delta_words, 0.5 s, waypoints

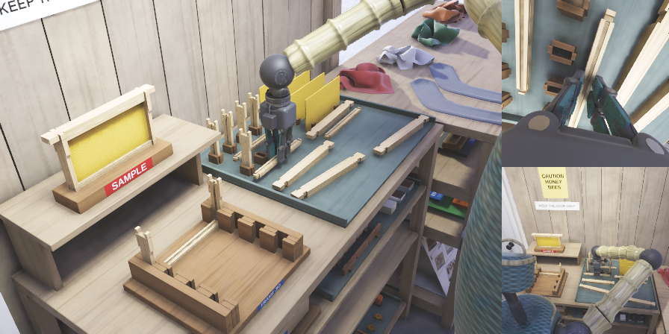R 39 707 1149, 0 100 0, 80 0 -59, 18. Base. Camera 1614, -3 55 84, 100 5 0

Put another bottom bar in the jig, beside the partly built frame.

R left 28 up 58 near 125 tipaway 0 close 17 B500500500
